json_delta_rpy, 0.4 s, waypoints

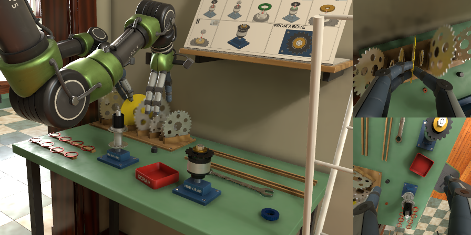R 584 13 200, 0 0 -100, -79 -61 0, 126, tips 0 -75 146, 12 74 147, -12 74 147. L 681 359 130, 46 -4 -89, -8 -100 0, 0, tips 0 8 144, 12 -6 146, -12 -6 146. Base. Camera 50 -757 435, 58 76 -28, 80 -60 5

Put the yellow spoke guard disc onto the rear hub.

{"right": {"position": {"x": -0.2, "y": -0.6, "z": 0.0}, "rotation": {"roll": 0.0, "pitch": -0.2, "yaw": 0.8}, "index": {"index_x": 0.0, "index_y": -0.1, "index_z": 0.0}, "middle": {"middle_x": 0.0, "middle_y": -0.1, "middle_z": 0.0}}, "left": {"position": {"x": -28.1, "y": -4.0, "z": 61.0}, "rotation": {"roll": -6.0, "pitch": -6.4, "yaw": 4.0}, "thumb": {"thumb_x": 0.0, "thumb_y": -11.1, "thumb_z": -5.1}, "index": {"index_x": 0.0, "index_y": 8.4, "index_z": -3.4}, "middle": {"middle_x": 0.0, "middle_y": 8.0, "middle_z": -3.7}}, "base": {"forward": -0.5, "left": -0.5, "turn_left": 0.0}}
